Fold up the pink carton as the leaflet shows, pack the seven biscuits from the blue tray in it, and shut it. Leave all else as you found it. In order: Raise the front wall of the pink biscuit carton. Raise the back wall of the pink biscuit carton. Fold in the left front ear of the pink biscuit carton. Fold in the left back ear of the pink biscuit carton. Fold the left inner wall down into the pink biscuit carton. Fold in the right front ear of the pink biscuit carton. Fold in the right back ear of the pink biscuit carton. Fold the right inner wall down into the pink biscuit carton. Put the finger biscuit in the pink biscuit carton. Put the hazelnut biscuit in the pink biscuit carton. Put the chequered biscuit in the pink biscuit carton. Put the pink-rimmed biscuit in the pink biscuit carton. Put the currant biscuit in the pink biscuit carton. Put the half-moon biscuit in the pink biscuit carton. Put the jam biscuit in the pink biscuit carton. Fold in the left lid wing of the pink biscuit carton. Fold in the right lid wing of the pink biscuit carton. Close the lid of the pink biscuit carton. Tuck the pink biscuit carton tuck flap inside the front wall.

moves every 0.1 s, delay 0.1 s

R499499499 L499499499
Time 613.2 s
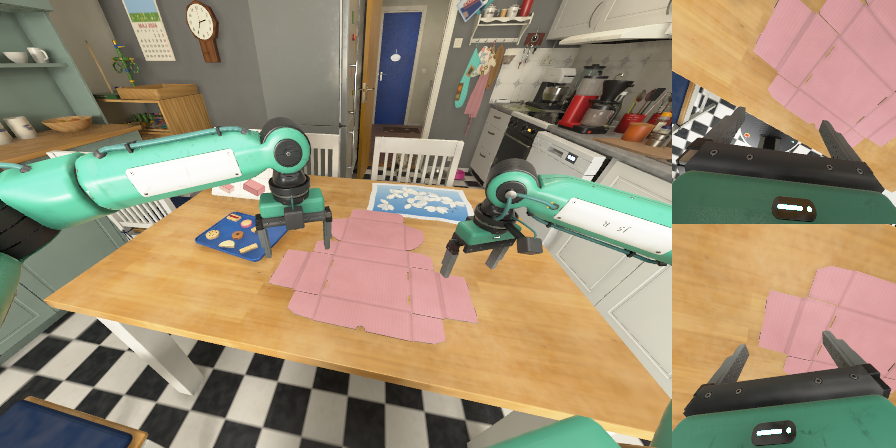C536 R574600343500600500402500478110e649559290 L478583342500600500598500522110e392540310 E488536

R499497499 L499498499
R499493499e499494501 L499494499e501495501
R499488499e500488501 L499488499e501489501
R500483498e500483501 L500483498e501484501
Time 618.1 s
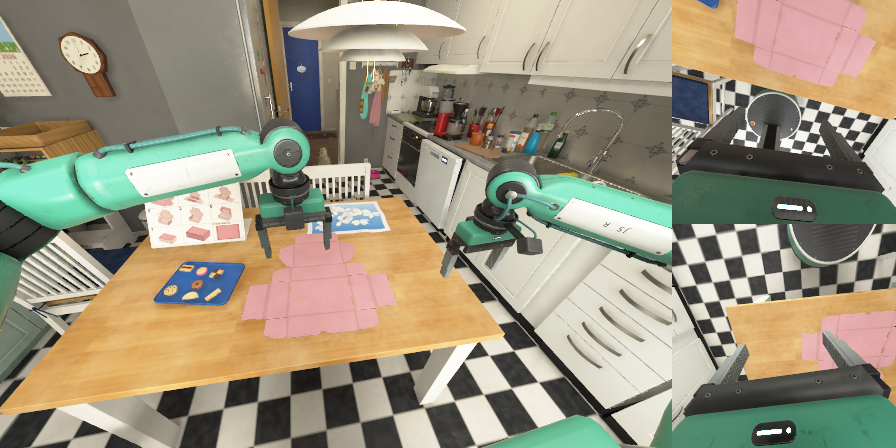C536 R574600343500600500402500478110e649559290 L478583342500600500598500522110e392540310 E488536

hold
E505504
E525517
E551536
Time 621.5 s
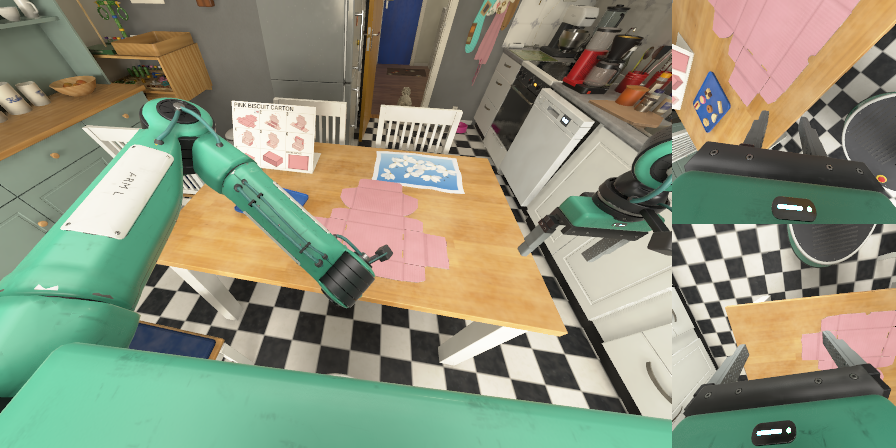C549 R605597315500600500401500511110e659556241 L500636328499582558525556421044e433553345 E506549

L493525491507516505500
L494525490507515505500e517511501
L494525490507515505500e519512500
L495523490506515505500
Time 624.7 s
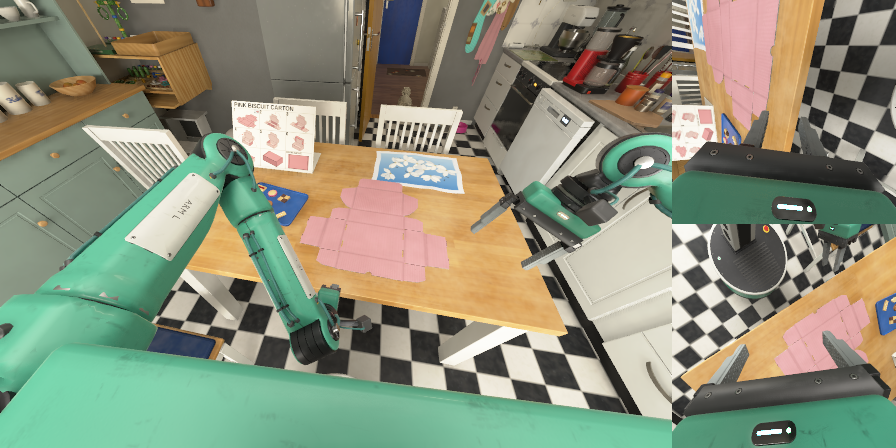C549 R576597320453588495428464559110e658557250 L496655321515571569485570431044e441567345 E506549

R456487511483526522500
R457484513479527523500
R458481517475529524500
R460479521471530525500
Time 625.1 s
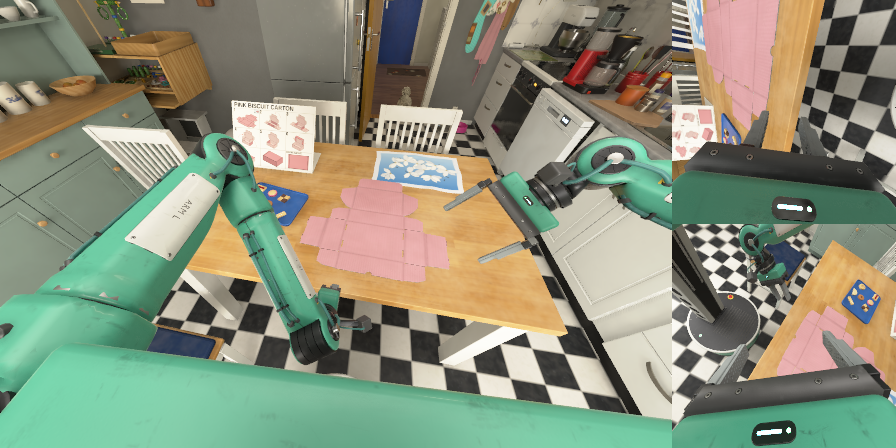C549 R557590327424565497472471592110e657559256 L496655321515571569485570431044e441567345 E506549

R463477525467530526500
R468477530463530527500
R473478535459530527500
R479481540455530528500
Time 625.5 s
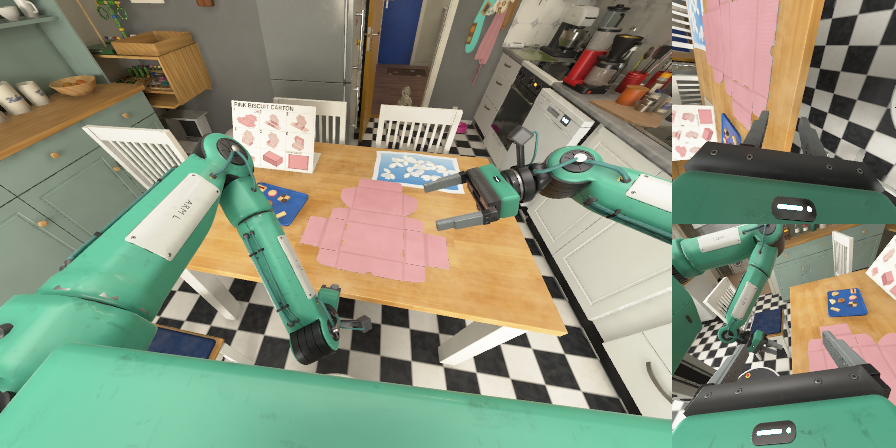C549 R544582338407535507513517598110e655561262 L496655321515571569485570431044e441567345 E506549

R485486545452530529500
R492493549449529530500
R499501551448528531500
R505508553448527532500
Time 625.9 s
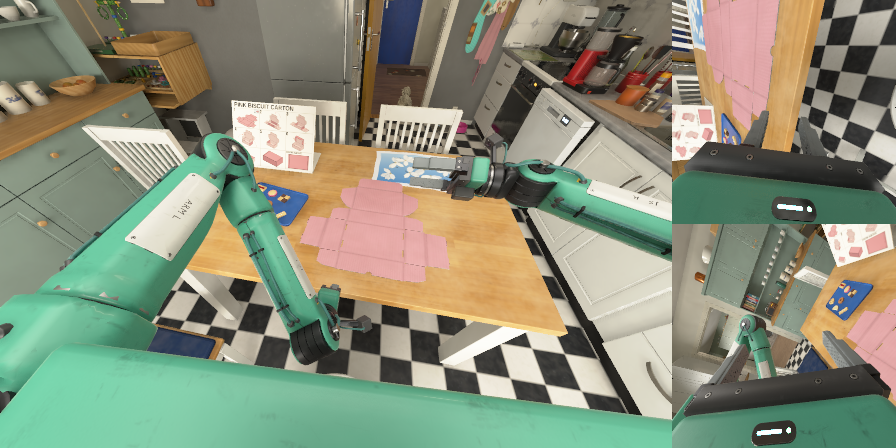C549 R539578362408505538520591536110e651568271 L496655321515571569485570431044e441567345 E506549

R510515553447527533500e490520517
R514522552447527534500e489520517
R518527549449527535500
R520532546450527536500
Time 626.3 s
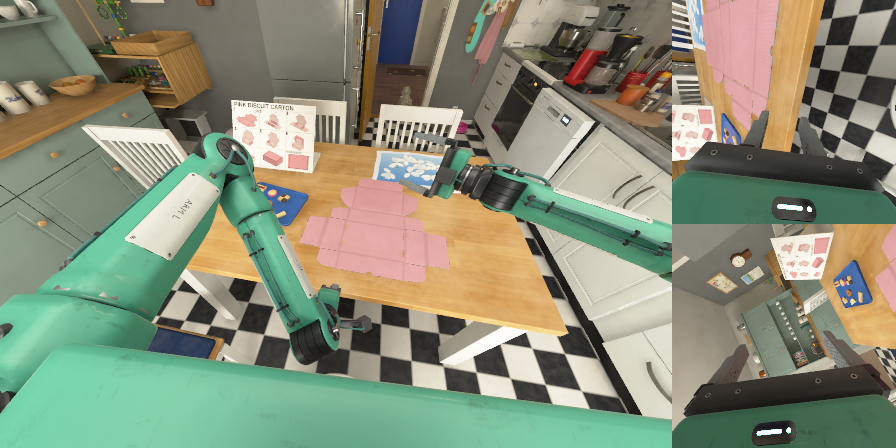C549 R546587385427506568468585459110e647576278 L496655320515571569485570431044e441567345 E506549

R522535542452528537500e487517517
R523536537455528537500e486515517
R522536531457529537500e486515516
R519537525458529536500
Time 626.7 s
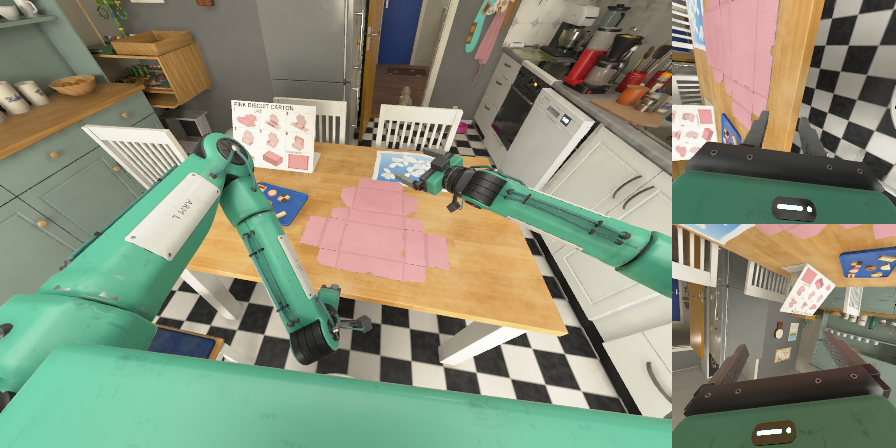C549 R556603402451526583416511447110e641583285 L496655320515571569485570431044e441567345 E506549

R516537518460529535500
R512537512462529535500e485514514
R508536506464528533500
R504533500465528531500
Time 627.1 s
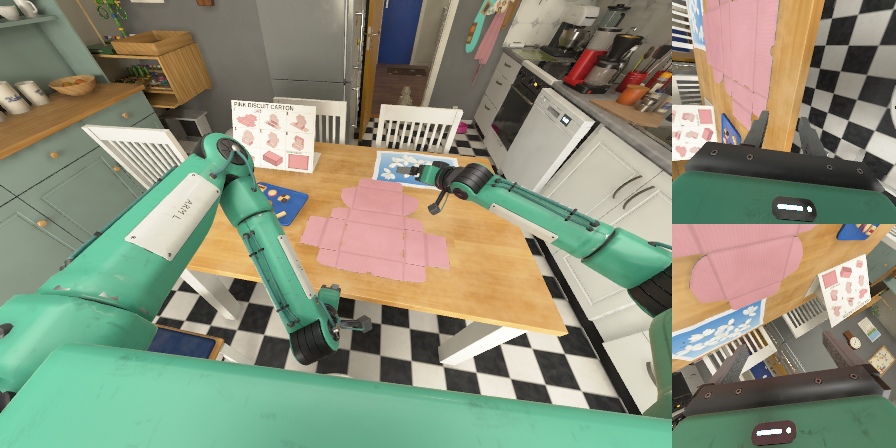C549 R562620409464553577417445500110e635589291 L496655320515571569485570431044e441567345 E506549

R499532494466527529500
R495530490468526527500
R492527488469524524500
R490523485470522521500
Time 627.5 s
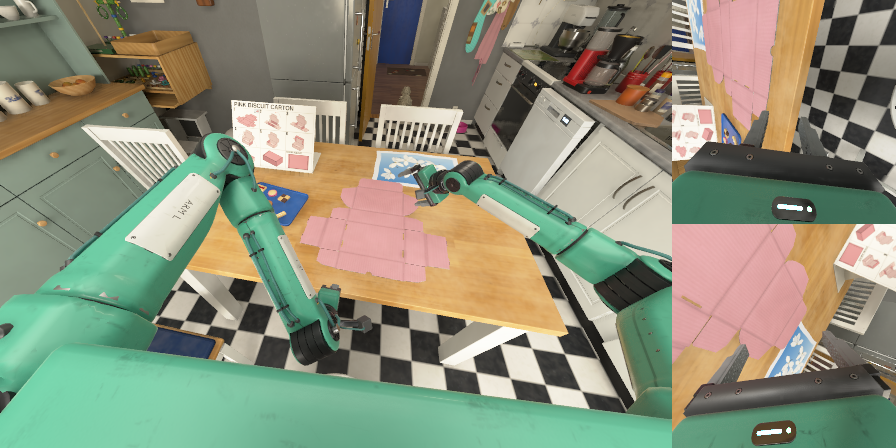C549 R560634406464573558457432559110e629596295 L496655320515571569485570431044e441567345 E506549

R488519484471520519500
R488516483473519517500
R487512483475517515500
R487509483477515513500
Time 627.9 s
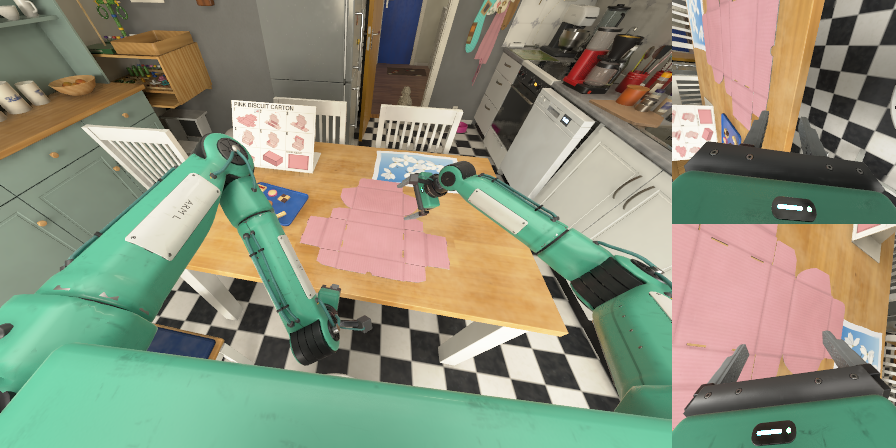C549 R555642399456582535495458591110e624600297 L496655320515571569485570431044e442567344 E506549

R488507485480513511500
R489506486482510509500
R489503488484508508500
R492501490487507506500
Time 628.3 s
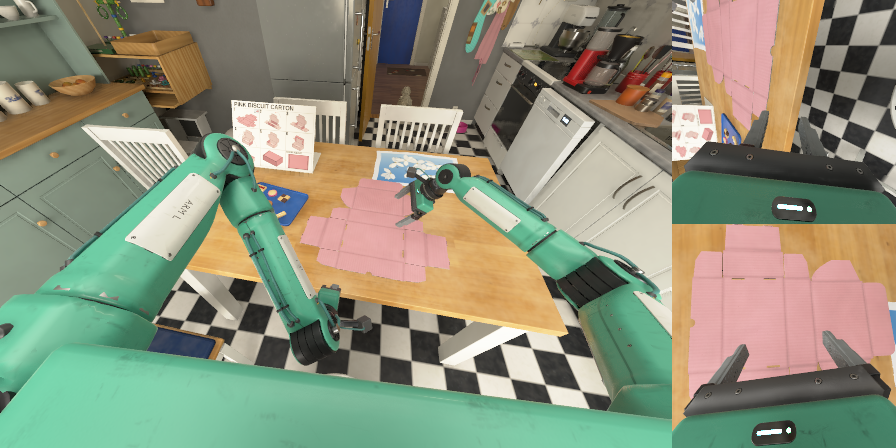C549 R551645393447583519515487598110e621602299 L496655320515571569485570431044e442567344 E506549

R493501491490505504500
R495500493493504503500
R497499496496502502500
R498499498
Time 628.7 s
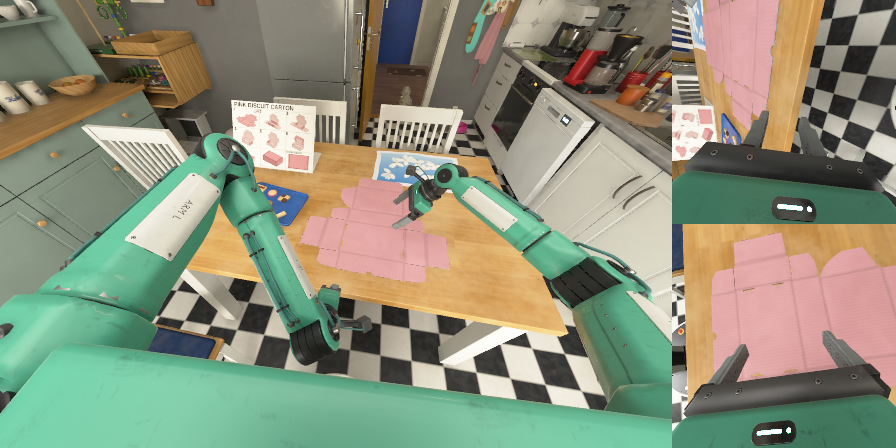C549 R549645390444582513521500598110e620603299 L496655320515571569485570431044e442567344 E506549

R498499499499500500500
hold
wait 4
R499498498
hold
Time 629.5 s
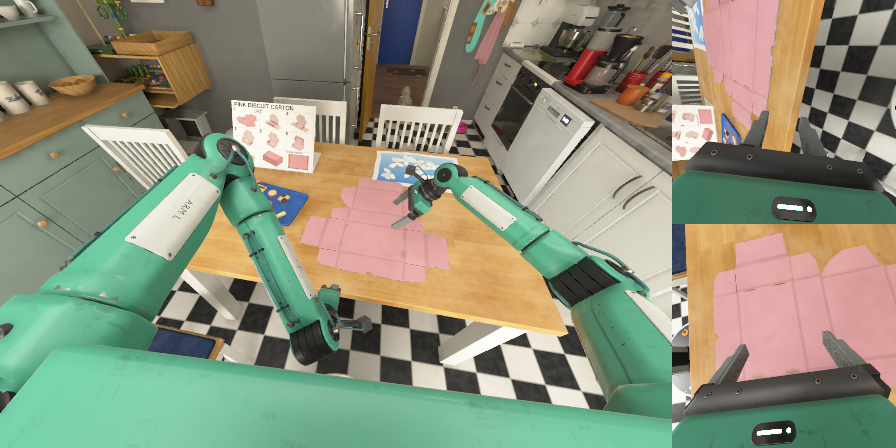C549 R549645390444582512521500598110e619603299 L496655320515571569485570431044e442567344 E506549

hold
R492511513
R485523528
R480529535
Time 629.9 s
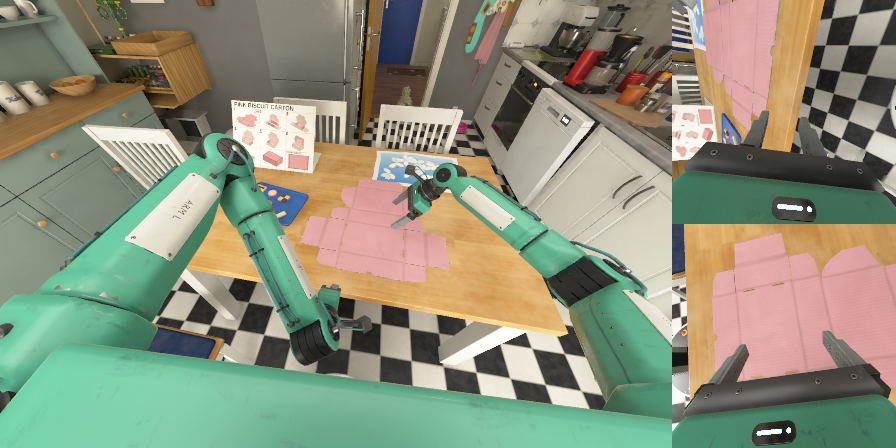C549 R546649395444582512521501598110e612605304 L496655320515571569485571431044e441567345 E506549

R480531536501500499500
R482532531
R486531524
R492529513
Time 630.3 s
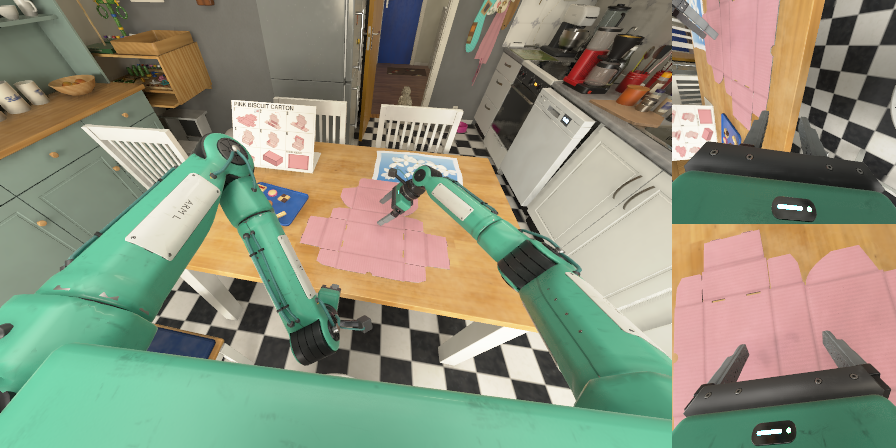C549 R539663409444582512521501598110e592606314 L496655320515571569485570431044e442567344 E506549

R496525501
R496515482
R494504465
R492502454
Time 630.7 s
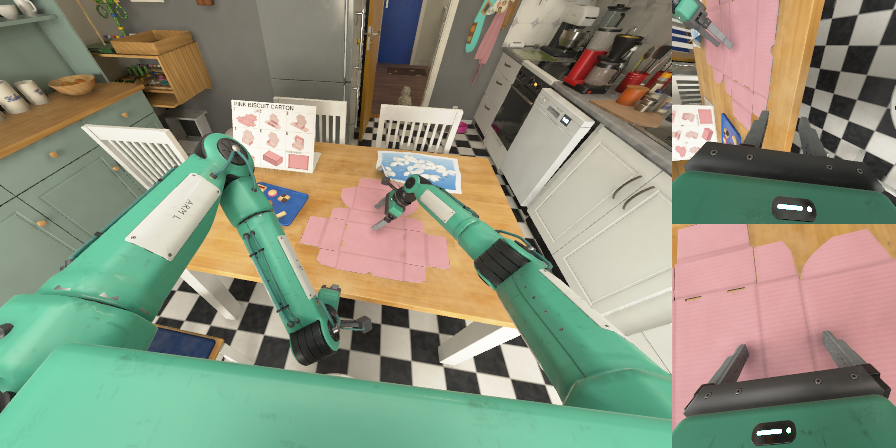C549 R537671407444582513522499598110e596612309 L497655320515571569485570431044e442567344 E506549

R491502452e533512474
R490502452e530509475
R490502453e525509476
R490502456e521508478
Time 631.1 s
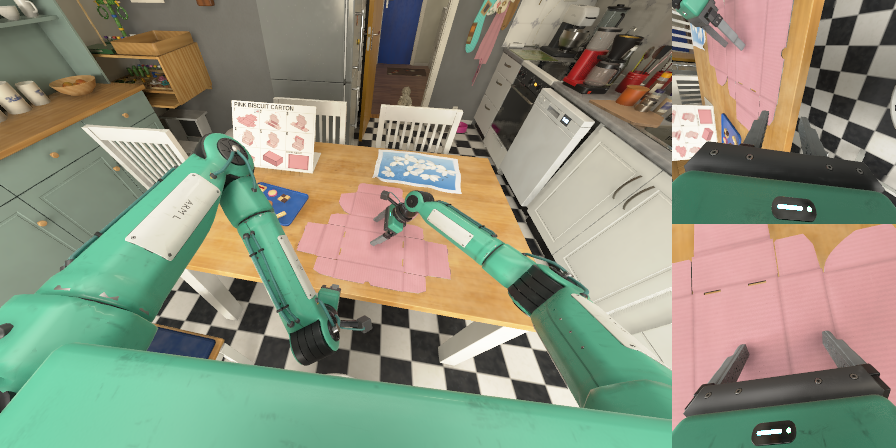C549 R533671387444582513522499598109e610616298 L496655320515571569485570431044e442567345 E506549

R492502462e516506482
R494502473e510504488
R496502485
R498502493
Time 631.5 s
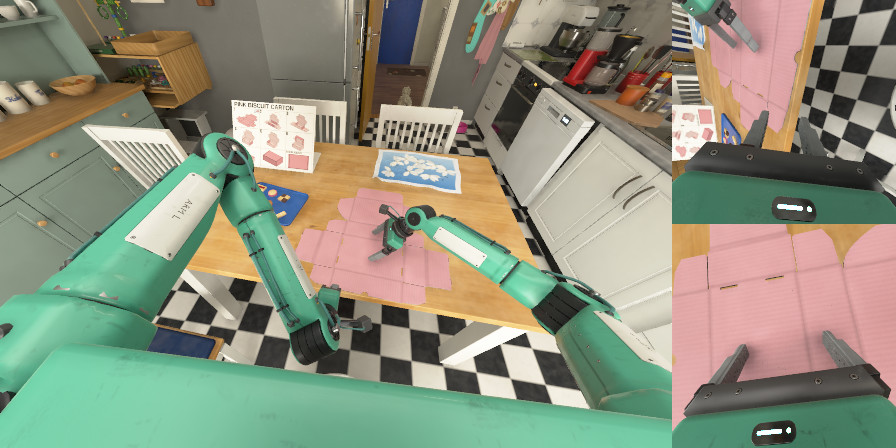C549 R530671374444582513522499598110e616617292 L496655320515571569485570431044e441566345 E506549

hold
R499502497
hold
R499500499
R499491505499501500500
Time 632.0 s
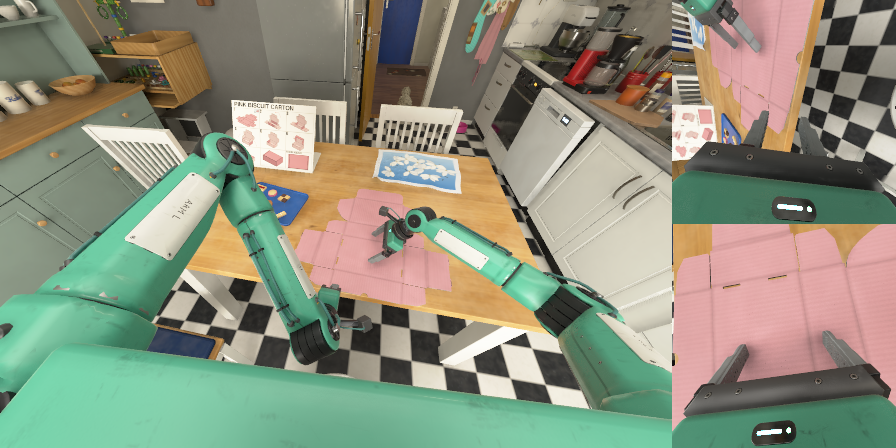C549 R530671374444582513521499598110e616617292 L496655320515571569485570431044e442566345 E506549

R498482515500502500500
R498486528
R498497535
R498509525
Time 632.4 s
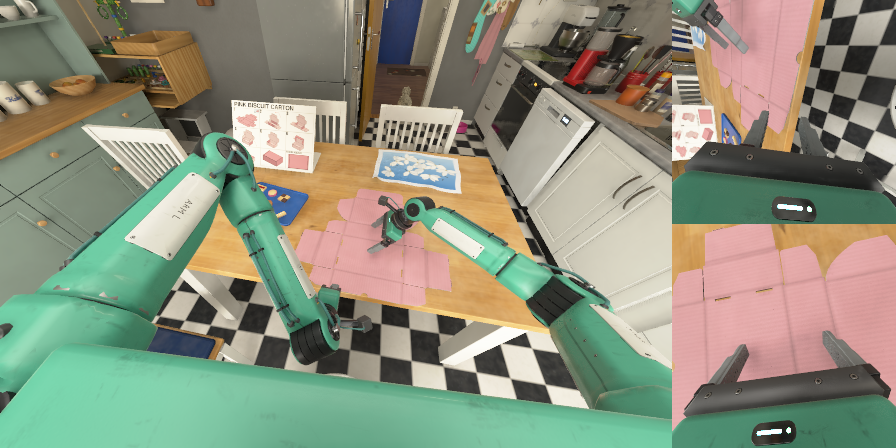C549 R530667385444582514523500597110e610615299 L496655320515571569485570431044e442566345 E506549

R499516507
R498512486
R496503473e512503488
R493502466
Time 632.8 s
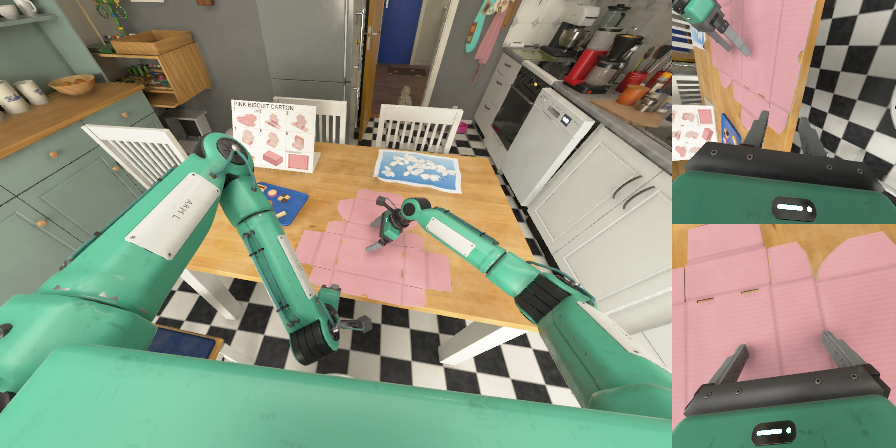C549 R529671382444582514523499597110e611617297 L496655320515571569485571431044e442567345 E506549

R493502468
R495502479
hold
hold
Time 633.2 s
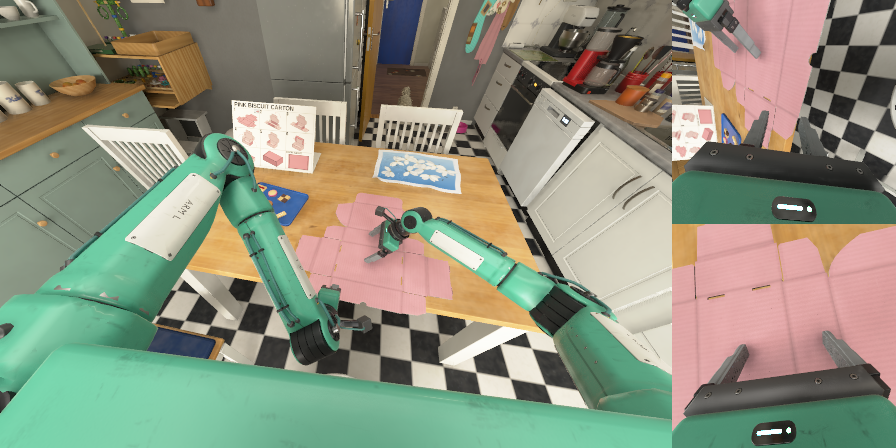C549 R527671374444582514523499597110e614618293 L496655320515571569485570431044e442567345 E506549

hold
R502491504 L503514506e488518499
R505482511 L507529512500501500500e478536497
R510486523 L507533513e474543494
R513499528 L506531510501501499500e475543491
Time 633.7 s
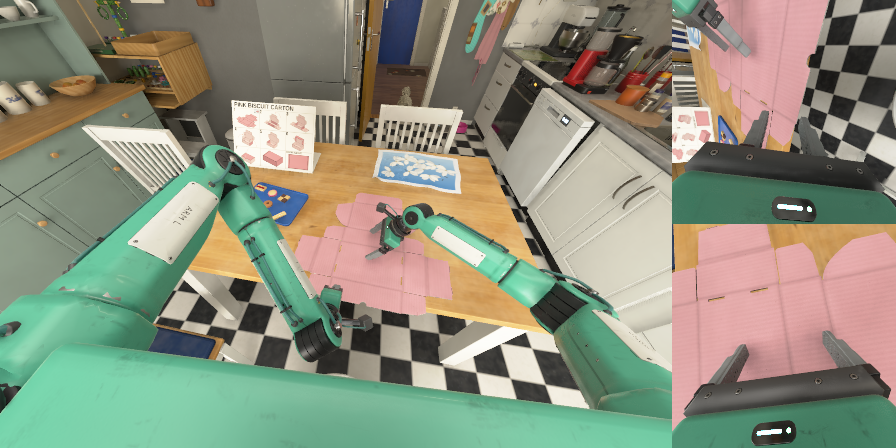C549 R529667377444582514523499597110e614616295 L498663324515571569484570431044e434579343 E506549

R509510520 L503527506e479537490
R504516506500500500500 L502522504e482531490
R500511499 L503512509e482519493
L504502515e482509495
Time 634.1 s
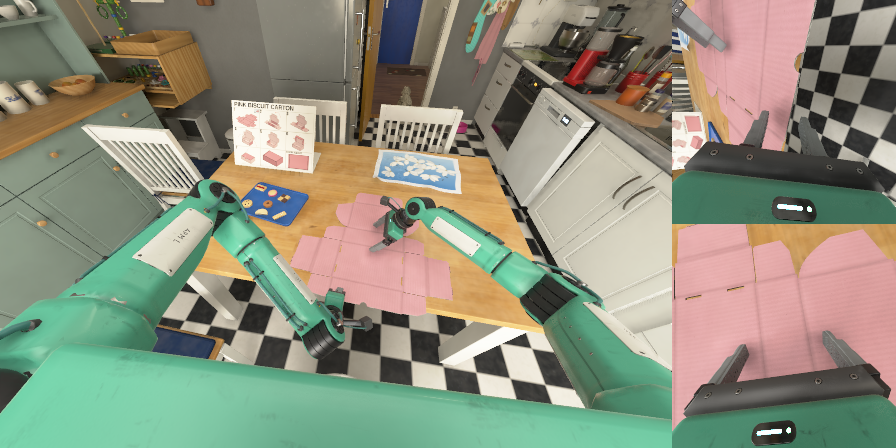C549 R533671385444582514523499597110e611616297 L500675327516571569484571431044e426593339 E506549

L503491513e487498499
L501483507
L501476506498500500500
L502473510496500501500
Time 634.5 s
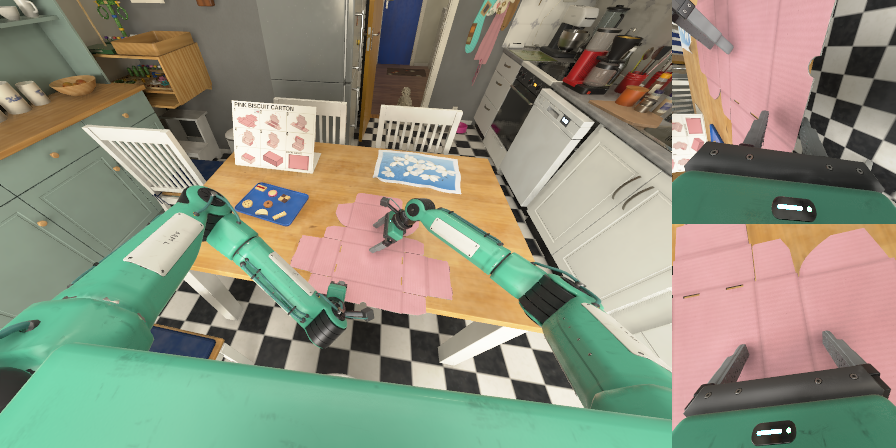C549 R533671385444582514523500597110e610616298 L501670332516571568484570431045e422590340 E506549

L503475515492500502500
L504480517486500504500
L504485519483500504500e491467505
L504488520482500504500
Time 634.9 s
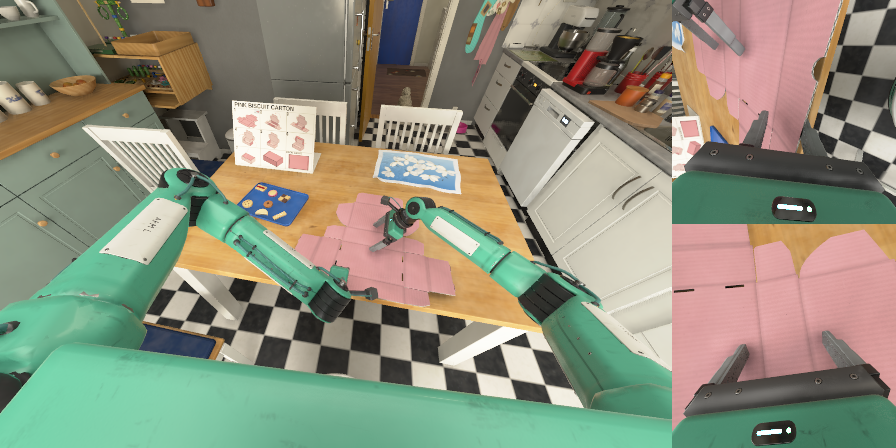C549 R533670385443581513523501597109e610616298 L503661338513582556481557420046e418578342 E506549

L504492521482500504500
L505495521482500504500
L505498521482500504500
L505501521482499504500
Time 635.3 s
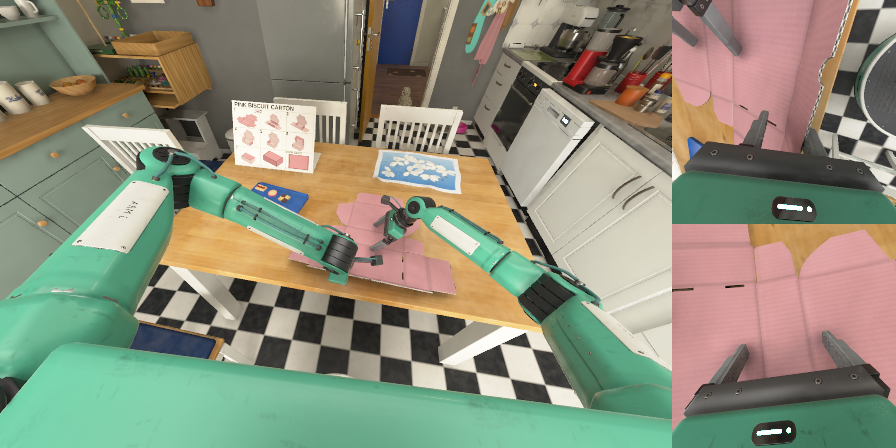C549 R533670385443581513523501597109e610616298 L504659347507595531478532408045e417570343 E506549

L505504521482499504500
L507506522483500503500
L507512523488500502500
L507516524494499501500
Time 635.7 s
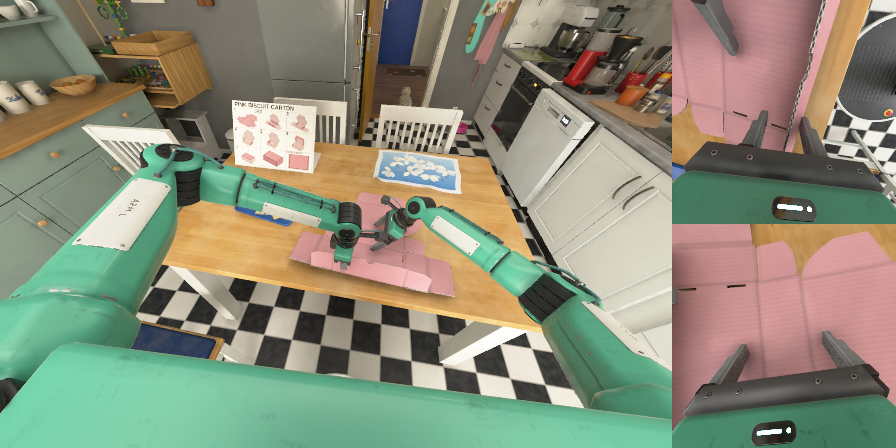C549 R533670386444582513523500597108e610616298 L506661355501600503477504403046e422572343 E506549

L505516518
L503514513
L501511507
hold
